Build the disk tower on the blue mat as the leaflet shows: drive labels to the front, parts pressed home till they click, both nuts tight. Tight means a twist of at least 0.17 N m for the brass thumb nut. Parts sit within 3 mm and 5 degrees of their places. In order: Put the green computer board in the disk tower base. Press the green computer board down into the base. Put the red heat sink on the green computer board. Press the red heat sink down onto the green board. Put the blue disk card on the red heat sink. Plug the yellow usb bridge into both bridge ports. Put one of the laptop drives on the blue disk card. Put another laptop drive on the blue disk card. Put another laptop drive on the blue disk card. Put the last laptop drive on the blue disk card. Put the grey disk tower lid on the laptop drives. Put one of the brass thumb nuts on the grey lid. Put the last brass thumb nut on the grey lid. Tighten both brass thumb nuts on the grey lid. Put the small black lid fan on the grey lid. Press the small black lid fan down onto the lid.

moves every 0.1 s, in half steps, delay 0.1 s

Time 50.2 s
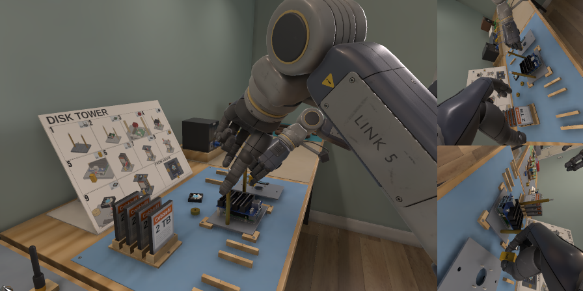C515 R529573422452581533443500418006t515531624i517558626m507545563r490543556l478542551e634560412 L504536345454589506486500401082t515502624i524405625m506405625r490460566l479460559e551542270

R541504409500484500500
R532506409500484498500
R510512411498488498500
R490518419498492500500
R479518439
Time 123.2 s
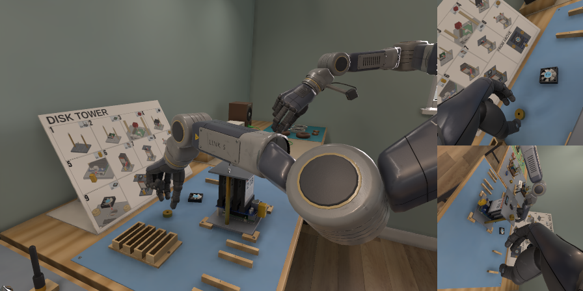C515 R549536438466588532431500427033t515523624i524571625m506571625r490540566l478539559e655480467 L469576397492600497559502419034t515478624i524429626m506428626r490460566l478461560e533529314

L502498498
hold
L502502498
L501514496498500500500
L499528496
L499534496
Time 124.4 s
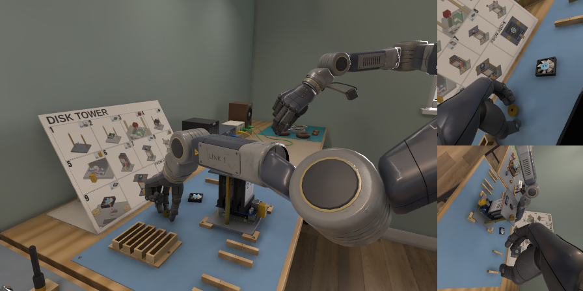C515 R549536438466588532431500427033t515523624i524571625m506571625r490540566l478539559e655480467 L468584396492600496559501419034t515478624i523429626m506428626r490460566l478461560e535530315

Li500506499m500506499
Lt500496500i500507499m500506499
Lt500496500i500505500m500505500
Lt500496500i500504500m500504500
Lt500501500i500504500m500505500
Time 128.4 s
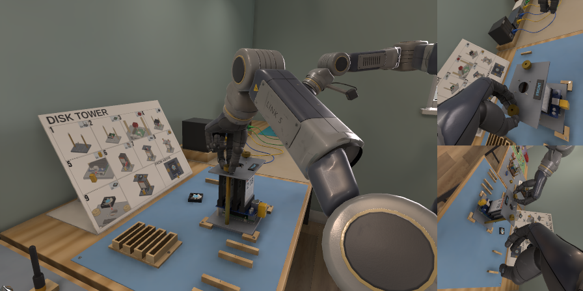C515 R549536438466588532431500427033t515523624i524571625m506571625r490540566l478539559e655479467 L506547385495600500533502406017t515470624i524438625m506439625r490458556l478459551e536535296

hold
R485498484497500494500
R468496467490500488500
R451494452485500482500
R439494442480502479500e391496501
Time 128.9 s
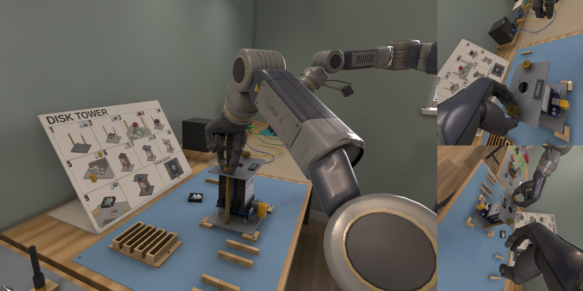C515 R544536433471592527431500427033t515523624i524571625m506571625r490540566l478539559e649479468 L506547385495600500533502406017t515470624i524438625m506439625r490458556l478459551e536535296

R430498435478502478500e383500494
R426502436478500478500e377510483
R427514442478500478500e384522476
R434524449480500479500e402532473
R450526460483500483500e426532475
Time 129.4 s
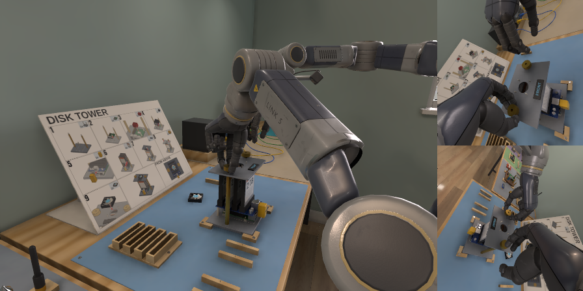C515 R525538416493599507431500428033t515523624i524571625m506571625r490540566l478539559e618480466 L506547385495600500533502405016t515470624i524438625m506439625r490458556l478459551e536535296

R467520473488500488500
R483510487
hold
hold
hold
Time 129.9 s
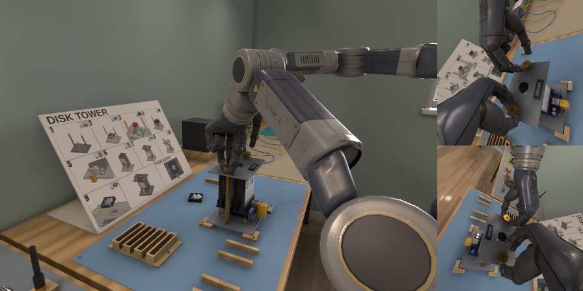C515 R519542411500600500431500428033t515523624i524571625m506571625r490540566l478539559e606485461 L506547385495600500533502405016t515470624i524438625m506439624r490458556l478459551e536535296

hold
hold
R500510498t500502500i500499500m500498500 Lt501493498i499504499m500503499
R500522498t500508499i499496500m500496499r500500498l501500499 Lt500501500i500501500m500501500
R502526498t500503500i500498500m500498500r499500500l501500500 L500502498499500496500t500502500i500499500m500499500
R502522498t500509498i500495499m500495498r500500498l500500499 L500502498501500494500t500502500i500497500m500497500
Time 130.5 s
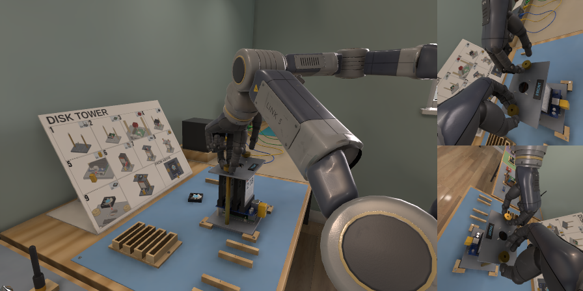C515 R519545411500600500431500428026t515527624i523569625m506568625r490540565l479539559e606488461 L506547385495600500533501406019t515472624i524438625m506438625r490458556l478459551e536535296

R502512498t500497501i500501500m500501500r500500501l500500501 L502500500501500494500t500503500i500496500m500496500
R502502498500498500500 L502498500501496494500
R501498496500486500500t500495501m500503501 L502498500499482496500i500497500m500497500r500501502l500501501
R502498498500470500500t500498500 L502500498500464498500m500497500r500501504l500501503
R502500500500452500500e468520481 L502500500500442500500
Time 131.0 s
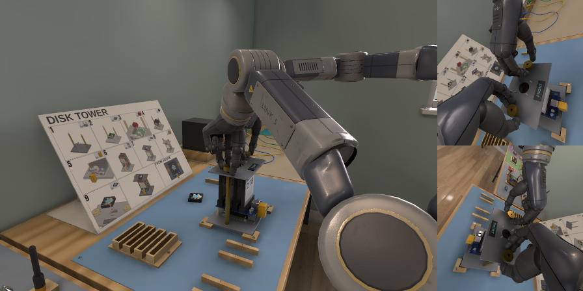C515 R519547411500600500436500423029t515525625i523569625m506569625r490540566l479539559e604491460 L506547385501600500542499409027t515475624i524433625m506433625r490459557l478459552e536536297

R502500500500440500500 L502500500500424500500i500499500r500501506l501501506
R502498500500434500500 L502498500500418502500
R502498500500430500500e437504456 L502498500498416502500r500500504
R502500498500430500500 L502498500498416500500r500500502l500500502
R502498498500434500500t500504500i500496500m500496500 L502498500500418500500t500497500i500504500m500503500r500500502e494482560
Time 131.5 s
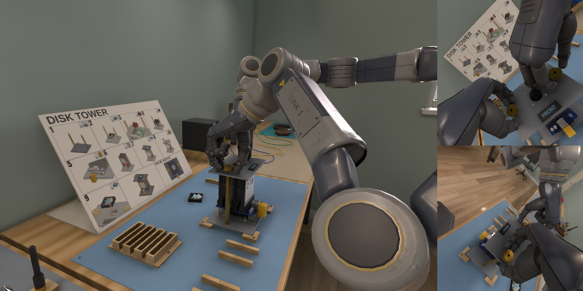C515 R519547411500600500484500401029t515525624i523569625m506569625r490540566l479539559e594494454 L506548385500600500588500452028t515475624i524432625m506431625r490460564l479460558e538537305

R502498498500446500500t500505500 L502498500500434500500t500496500i500505500m500504500
R502498498500460500500t500505500i500495500m500495500 L502498498500452500500i500505500m500504500
R504498499502480500500t500504500i500495500m500495500 L504498497500474500500t500501500i500505500m500504500
R504498497502494500500t500499500i500495500m500495500 L502498500i500505500m500504500
Rt500501500i500499500m500499500 Li499500500m500504500
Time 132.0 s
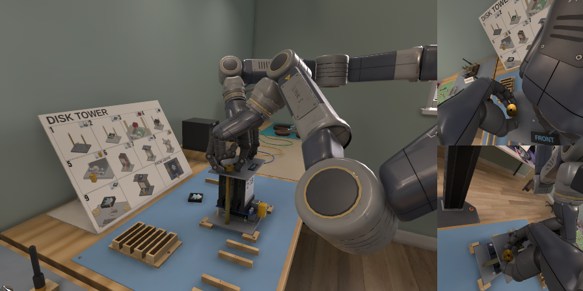C515 R519547411500600500527499404020t515528625i523564626m506563625r490540566l479539559e583493443 L506547385501600500600499504021t515473624i524437626m506436625r490460566l478460559e538534317

Rt500509498i500498499m500498499r500500499l500500499 Lt501496499i499502499m500501499
Rt501517495i499495498m500495497r500500497l500500497 Lt501489498i499505498m500503498r500500498l501500498
Rt502521493i499492497m499492496 Lr500500497
R502500500t502519494r500500497l501501497 L504500499t501489497i499506498m500505498r500500497l501500497
Ri499491497m499491496r500500497l501501498 Lt501489497i499506498r500500497
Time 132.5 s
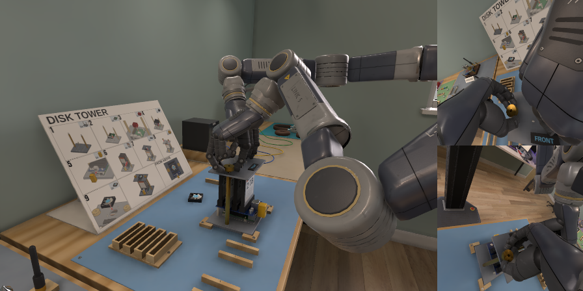C515 R519547411501600500527500404017t515530624i524562625m506562625r490540564l478539557e583493443 L506548385501600500600499504018t515472624i524438625m506437625r490460564l479460558e538534317

Rm500491497l501501498 Lt501488497i499507498m500506498r500500497l500500498
Rr500500497l500500498 Li499508498m500507498r500500497l500500498
Lr500500497l500500498
Rr500501497l500500498 Lt501488497r500499497l500499498
R504500499500512500500 L502500500500512500500t501486496i498508497m499508497l500499498
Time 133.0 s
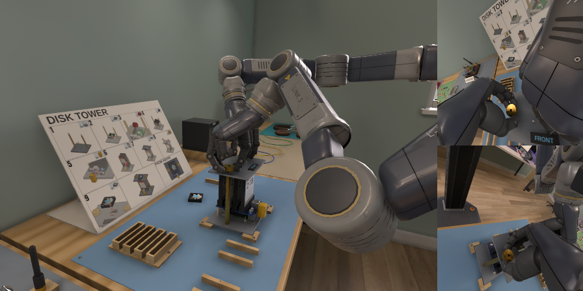C515 R519547411501600500527500404017t515530624i524562625m506562625r490540559l479540554e583493443 L506548385501600500600499504017t515471624i524439625m507437625r490460559l479460554e538534317

R504500499500532500500 L504500499500532500500t501484495i498509497r500499498l500499498
R502500500500560500500r500501498l500501498e549504548 L504500499500560500500l500499498
R502500500500586502500 L502500500500586500500r500499499
R504500499500600502500e583494564 L502500498500598500500e497508427
R502500500500602500500r499502499 L502500498502602500500
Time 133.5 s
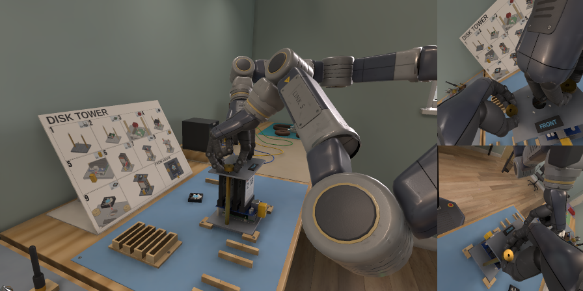C515 R519547411500600500485500401017t515530624i524562625m506562625r490542556l478541551e594494453 L506548385501600499592499462016t515471624i524439625m506438625r490459557l478459551e538536308

R502498500500594500500e557452536 L502500498502596500500r499499499
R502498500500582502500 L502498498502580500500
R502500500500572500500e519426507 L502498500500570500500
R502500500500568500500 L502500500500568500500
R502498500500564500500 L502498500502564500500
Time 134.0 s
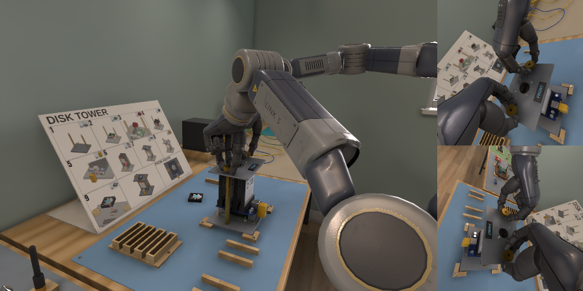C515 R519547411500600500417500444017t515530624i524562625m506562625r490543556l478541551e607481462 L506548385500600499535499406016t515471624i524439625m506438625r490458556l478458551e536534297

R502500500500560500500 L502498500502560500500
R502500500500558500500e481472483 L502498500500558500500r500499500
R504500499500566500500e479528496 L502500500500566500500t500486497i498508498m500506498
R502500500500578500500e469556495 L502500500500578500500t500486496
R502498500500588500500 L502500500500586502500
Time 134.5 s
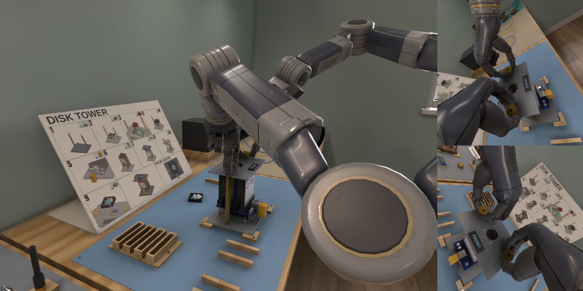C515 R519547411501600500400501499017t515531624i524562625m506562625r490543556l478541551e604469458 L506548385501600500476500403016t516471624i524439625m506439625r490457556l478458551e531528300

R502498500500598500500 L502500500500594502500t500483495i498509497m500507497
R500500500500598500500t502512497i498494499m500494498 L502500500502596500500t500489497i499506498m500504498
R502498500500580500500t500503500i500499500m500499500e438508448 L502498500502578500500t500497500i500501500m500501500
R502498500500548500500t500499500i500501500m500501500 L502498500500548500500t500501500i500499500m500499500
R502500500500502500500t500498500i500503500m500503500 L502500500498502502500t499502500i500498500m500497500
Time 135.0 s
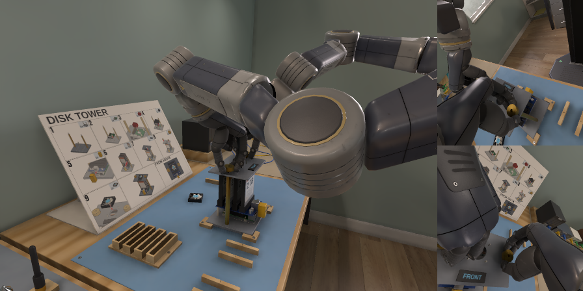C515 R519547411500600500431500573018t515529625i524562625m506562626r490543556l478541551e589476448 L506548385501600501413501450017t516471624i524438626m505439625r490457556l478458551e526513316

R502500500500458500500t500498499i500504499m500504499 L502500500498458502500t499503500i500497500m500496500e501526461
R504498499500422500500t500497500i500504500m500504500e555494545 L502500498498422500500t499504500i500494500m500494500r500501501l500500501
R504498499500406500500t500498500 L504500497500406500500i500494499r500502503l500501504
R502498500500408500500i500502500m500502500r500499502l500499501e565498545 L504500497500410500500t500501500r500501503l500501503
R502500498498416500500r500498506l501498505e550492530 L502498500500418500500t500499500r500501506l501502505
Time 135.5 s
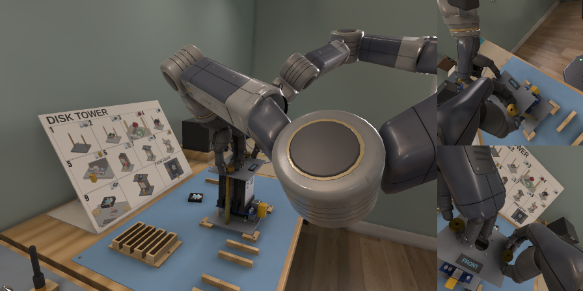C515 R519547411501600500408501538027t515525624i524567625m506567625r490543556l478541551e597475455 L506548385500600500441500419028t515476624i524432626m506433625r490458558l478459552e527521306

R502498500498424500500i500501500m500501500r500499504l500499504 L502498500500424500500i500500501m501499500r500501505l500500503
R500498500498430500500r501497504l501498504 L502500500500430500500i500501500r500500504l500500503
R500496500498434502500r500498504l501499504 L502500500500434500500i500501500r500500502
R500498500498436502500l501500504 L502500500500436500500r500500502l501500501
R500498500500432502500r500500502e501592504 L502500498500432500500l501500501
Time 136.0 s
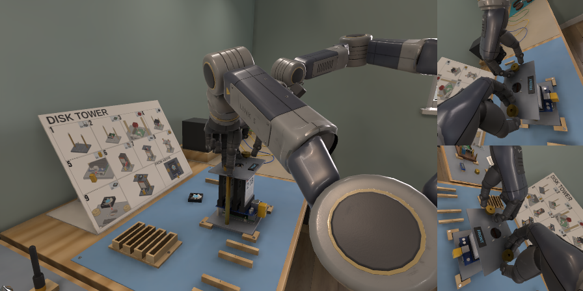C515 R519547411501600500405501469028t515525624i524568625m506568625r490540562l479539557e607478461 L506548385500600500508500400029t516475624i524431625m506431625r490459564l478460558e534531296

R502498500500428500500r500500502e493614493 L502498500500430500500
R504500499500420500500l500500501e471606475 L502498500500424500500l500501501
R502502500500408500500r500501501 L502500500498410500500
R502502498500398500500 L502500500498398500500e499496553
R502500498500394502500 L502500498500394500500
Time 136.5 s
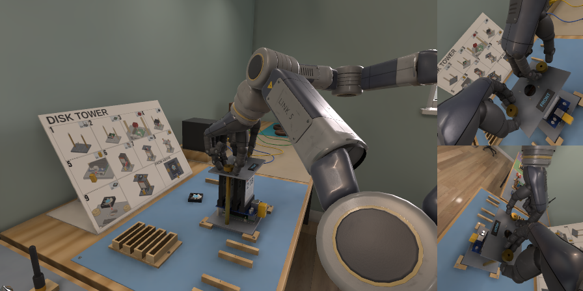C515 R519547411501600500449500414028t515525624i524568625m506568625r490540566l479539560e603501458 L506548385500600500571499430029t515475624i524431625m506431625r490459566l478461559e537536300

R502498498500402502500t500505500i500496500m500495500 L500498498500402500500t500495500i500505500m500504500
R502498500500422500500 L502498498498422500500
R502496500502448500500t500505500i500496500m500495500 L504498499498448500500t500495500i500505500m500504500
R504498499502476500500t500499500i500496500m500495500 L502498500498476500500t500501500i500505500m500504500
Ri500496500m500497500 Lt500501500i500505500m500504500
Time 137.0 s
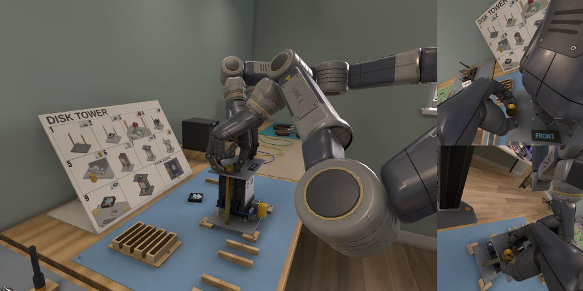C515 R519547411501600499524499403021t515529625i524565625m506564625r490540566l479539560e584499443 L506548385501600500600499501021t515471625i524436625m506435625r490459566l478461559e537533316

Ri499495500m500500499 L502500498500500500500i500505500m500499500
Rt501507499i499498500m500497499 Lt500493498i499502499m500502499l501500500
Rt501514496i499496498m500494497r500500498l500500498 L504500499500500500500t501486497i498505498m499505498r500500498l501500498
R502498500500508502500t501513497r500500497l501500497 L504500499500508500500t501488497r500500497e494496491
R502498500500528502500t501513496i499494497m499493497r500500497 L502500498500530500500t501489497i499506498l501500497
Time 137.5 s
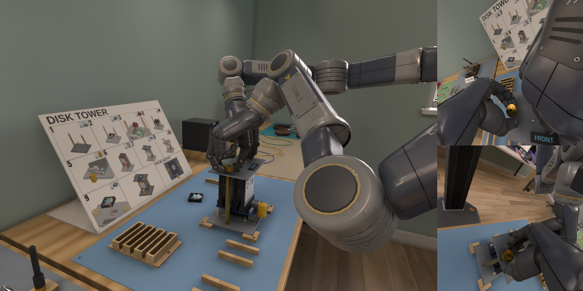C515 R519547411501600500527499404018t515529624i524562626m506562625r490540565l479539559e583498442 L506548385500600500600500503018t515471624i524438626m506437625r490459565l479461559e537533317

R502498500500552500500t501512497i499494498r500500497l501501497e546510543 L502500498500556500500t501489497i499507498m500505498r500500497
R502500500502580500500t501513496m500492497r500500497 L502500498500582500500t500487496r500500497l501499498
R502500500502598500500t502514496i498493498m500491497r500500497l500500498e580514561 L502500500500600500500t500486496i499508497m500506498l500500498
R502498500500604502500t502516495i498492498m500490496r500500497l500500498 L502500500500606500500t500484495i499509497r500500497l500500498
R502498500498600502500t502517495i498491498l500500498 L502500498502604500500t500483495m500507497l500500498
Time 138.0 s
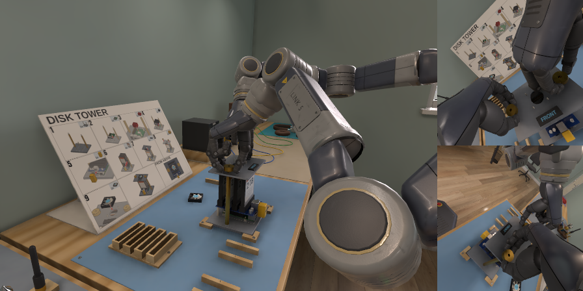C515 R519547411501600501471501404017t515530624i524562625m506562625r490540560l479540555e597501454 L507548385500600499585499447017t516470624i524438625m506437625r490460561l479460555e537535303

R502498500498592502500r500501497l500501498e550478532 L500498498502596500500r500499497l500499498
R502498500500584500500l500501498 L500498500502588500500l500499498
R502500500500580500500e516488509 L500498500502584500500
R502500500500580500500t502516495i499492497r499501499l500501499e501528496 L500498500502582500500r500499499l500499499
R502498500500582500500l500501499e486562480 L500498500500584500500
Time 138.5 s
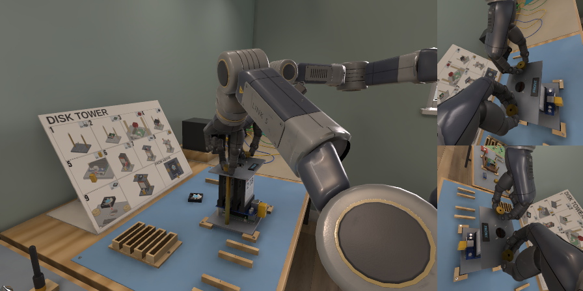C515 R519547411501600500409501458017t515530624i523562625m506562625r490541557l478541552e609497462 L507548385500600500513500401016t515470624i524439625m506438624r490459557l478459552e534531296

R502498500500590500500t502517495r500502499e468556471 L500498500500592500500
R502498500500598500500 L500500500500600500500r499499499
R502498500502602500500 L502500500500606500500
R502498500502600500500t501513496i499494498m500492497e424498449 L502498502500604500500t500487496i498507498m500505498
R502498500502584500500t500504499i500498499m500497499 L502498502500586500500t500496499i499502499m500502499r501500500
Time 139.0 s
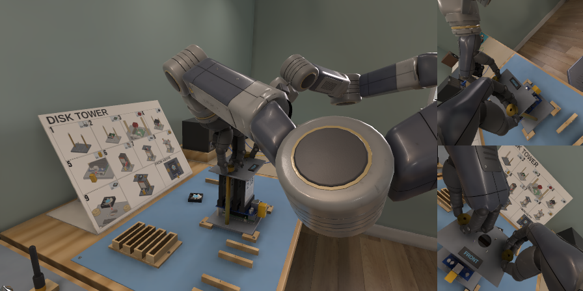C515 R519547411500600500409500541017t515530624i524562625m506562625r490543556l478542551e600508454 L506548385500600500431500427016t516470624i524439625m506438624r490458556l478459551e526518308

R502498500502558500500t500499500i500501500m500501500 L502498502500558500500t500501500i500499500m500499500
R502498500500512498500t500498500i500503500m500502500 L504498501498512500500t499502500i500499500m500498500
R502498500500466498500t501498500i500504500m500503500e525494524 L504498499498466500500t497503500i500498500m500497500
R504500499500428500500t501497500i500505500m500504500 L504500497498426500500t498503500i500497500m500496500e502546433
R504500499500406500500i500503500 L504500497498402500500t499503500
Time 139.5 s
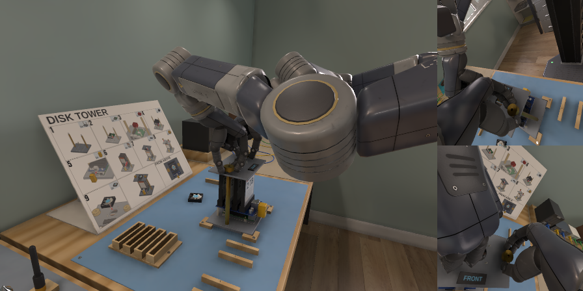C515 R519547411501600500421501561023t515527624i524565625m507565625r490543556l478542551e597507452 L506548385500600500416500445022t516473624i524435626m506435624r491458556l478459551e525515312

R504498497500398500500m500503500r500499502l500499501 L504498497500396500500t500502500i500498500
R502498498498398500500e557488536 L502498500500396500500i500497500r500501501
R500500500498404500500i500501500r499500504l500499504 L502500500500402500500l500500501
R500498502498412500500r500499504e523496512 L504500499500408500500r499501504l500501504
R500498500498414500500r500499502l501499505 L504498499500412500500m500499501r499501504l500501503
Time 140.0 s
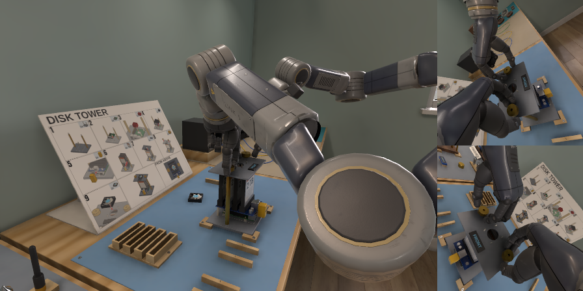C515 R519548411501600501403501475028t515525624i524568625m507569625r490542559l478541554e609505460 L506548385500600500495500400027t516475624i524432625m506433624r491459557l478459552e532530296

R500498500498414500500r500498504l501499504 L502500500500410500500r500501504l500500502
R502500498498410500500l501499503 L502500500500408500500t499500500r500501504l500500502e510514510
R502500500498404502500r500498503l500499502 L502500500500402500500r500500504
R502498500500398502500r500500502e430488460 L502500500500394500500r500500502
R502498498500394500500r500500502l500500501 L502500500498390500500r500500502l500500502
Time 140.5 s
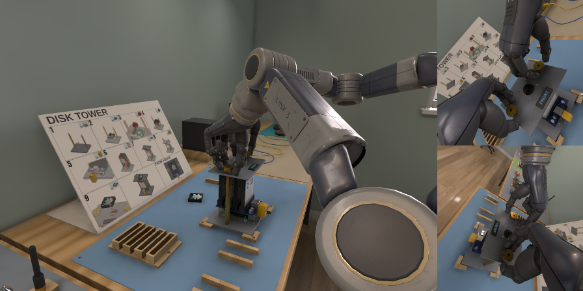C515 R519547411501600500447500415029t515525624i524569625m507569625r490540564l479539558e603507456 L506548385500600500567500426028t515475624i524432625m506432625r490460564l478459556e535534297

R502498498500396500500t500504500i499497501m500495500r500501502e410460437 L500500498498394500500t500496500i499504500m500504500r500500502l501501503
R502498498498416500500t500505500 L500498498498412500500t500495500i500505500m500505500
R502496500500440502500t500505500i500495500m500495500 L502498498498436500500t500495500i500505500m500505500l501501502
R504498499500468502500t500505500i500493500m500495500 L504498499498466500500t501500500i500505500m500505500
Rt500499500i500494500m500494500 Lt501501500i500505500m500505500
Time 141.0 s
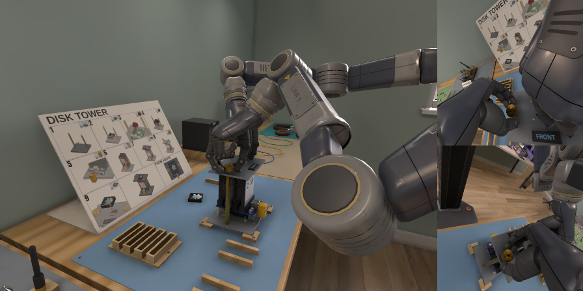C515 R519547411500600499526499403021t515528625i524565626m507564626r490540566l478539559e583500442 L506548385500600500600500502021t514472625i524436625m506436625r490460566l479461559e536532316

Rt500502499i500499499m500498499 L502500498500498500500i500503500m500501500
R502500500502500500500t500510497i499497498m499497498r500500499l501500499 Lt501492499i499503499m500504498r500500499l500500499
Rt501518495i499494498m499494497r500500497l501500497 L504500499t501484496i498506497m500507496r500500497l500500497
Rt502520494i498491497m499491496 Lt501483495i498507497m500508496
R502498500500504500500r500500497l501500497 L502498500500504500500t501487496i499506498m500507497r500500497l501500497
